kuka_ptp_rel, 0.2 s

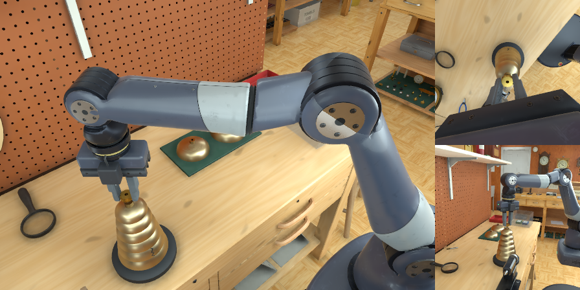R joints -43 40 49 0 91 -97, 463 375 222, 1 1 -100, -64 -77 -1, 24. Torso joints 411. Base. Camera 29 487 715, 58 -46 -67, -63 -77 -2

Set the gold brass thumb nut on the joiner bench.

PTP_REL {A1 -0.03, A2 0.04, A3 -0.23, A4 0.06, A5 0.09, A6 -24.05}
GRIP(15.0)
